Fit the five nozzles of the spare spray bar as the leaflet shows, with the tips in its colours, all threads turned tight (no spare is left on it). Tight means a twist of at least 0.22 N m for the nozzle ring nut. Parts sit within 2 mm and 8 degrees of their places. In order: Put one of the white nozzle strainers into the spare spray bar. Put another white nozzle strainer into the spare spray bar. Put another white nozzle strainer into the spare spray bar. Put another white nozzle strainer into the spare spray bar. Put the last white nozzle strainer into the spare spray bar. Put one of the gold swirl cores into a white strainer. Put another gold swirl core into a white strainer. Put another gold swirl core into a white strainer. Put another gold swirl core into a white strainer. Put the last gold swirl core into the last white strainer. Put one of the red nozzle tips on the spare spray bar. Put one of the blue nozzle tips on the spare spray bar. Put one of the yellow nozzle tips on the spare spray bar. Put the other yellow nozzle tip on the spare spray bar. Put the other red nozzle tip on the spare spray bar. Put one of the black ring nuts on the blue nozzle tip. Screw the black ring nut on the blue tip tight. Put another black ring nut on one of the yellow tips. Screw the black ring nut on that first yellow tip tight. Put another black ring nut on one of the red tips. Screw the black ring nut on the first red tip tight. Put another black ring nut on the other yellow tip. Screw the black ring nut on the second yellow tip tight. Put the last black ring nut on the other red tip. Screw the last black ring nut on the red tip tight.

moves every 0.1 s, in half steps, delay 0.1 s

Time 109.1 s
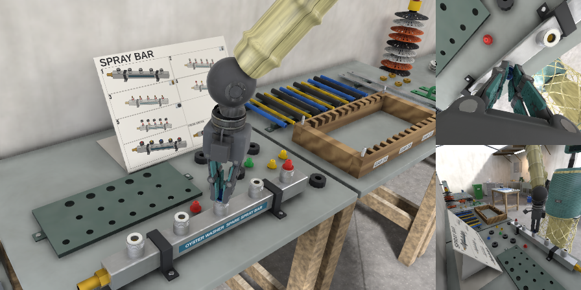C531 R510623414500600500593500463011e590476419

hold
R500500500500500500500
hold
R499500498500500500514
hold
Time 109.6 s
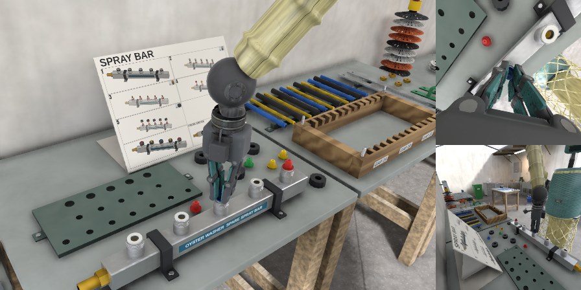C531 R510623414500600500592500462011e590476419

hold
hold
R500498500
R500484500
R501470502
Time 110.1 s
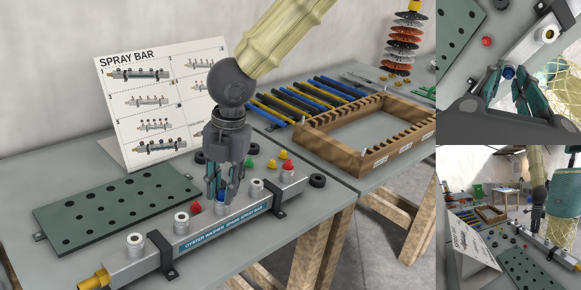C531 R510623414500600500592500462026e591475419

R510470514
R520480534e531492522
R533494559e539498541
R546504581500498500508e546504552
R553512591e547508555
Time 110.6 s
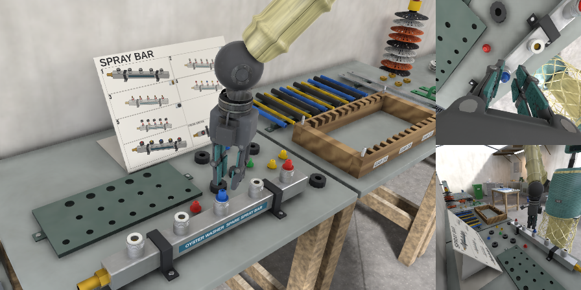C531 R516617423500600500592500462026e601473427

R551518592500498500500e543512557
R551522592e540516555
R551526592502498499500e540518553
R553528591502496499500
R553528591
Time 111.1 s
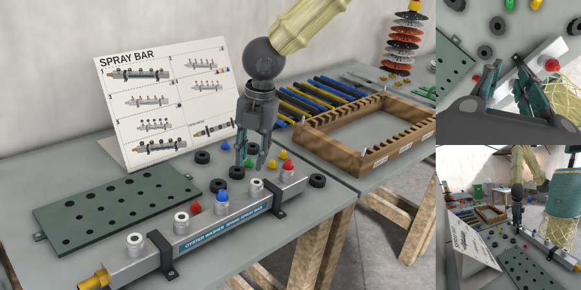C531 R530623448499600500593500464034e613478443

R552530589e539526549
R549532586500498500500
R546534583
R540532570502498499500e523528537
R526528549
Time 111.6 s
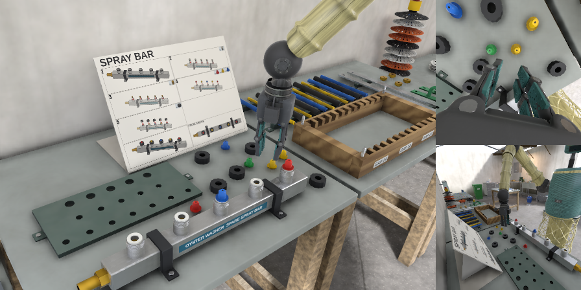C531 R543632472499600499594500466034e623486456

R514520527
R507510510
hold
hold
hold
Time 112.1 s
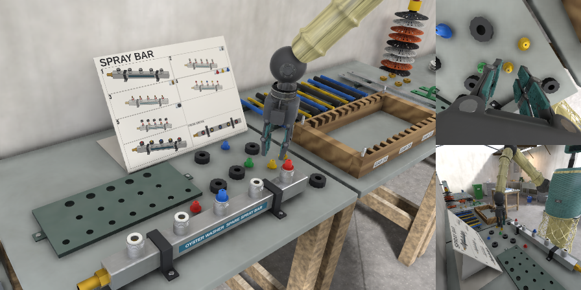C531 R547636478500600500594500466034e623488458

hold
hold
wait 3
R499516498
R499530498
R500536500
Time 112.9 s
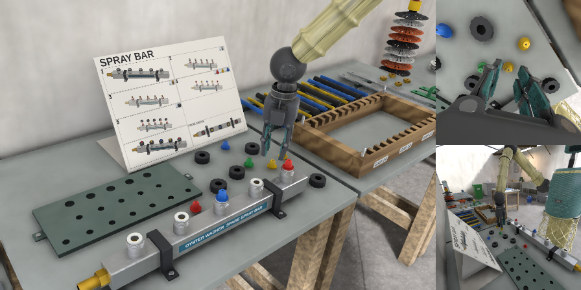C531 R547638477500600500594500466034e621489458

R500532500
R502524499
R500512500500500500475
R498504501e502508506
R499502498
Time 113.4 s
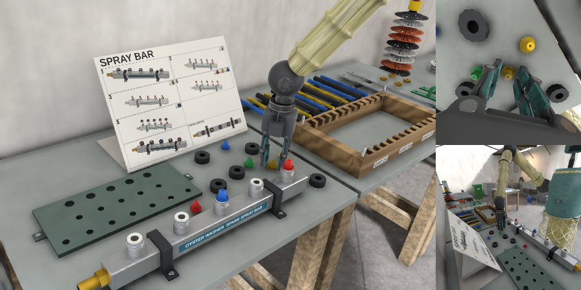C531 R546644478500600500594500466017e618492459

hold
R499498498
R499484496
R497468488500496500497
R489452468500486500497
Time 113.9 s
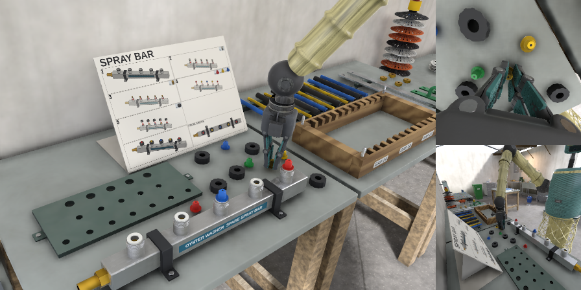C531 R546642477500600500594500467011e620490458

R480444443500476500497e515468479
R473440427500468500497e514468475
R473440418499462498497e509470474
R470444415499460498497e506474476
R469450411500462500497e500478477
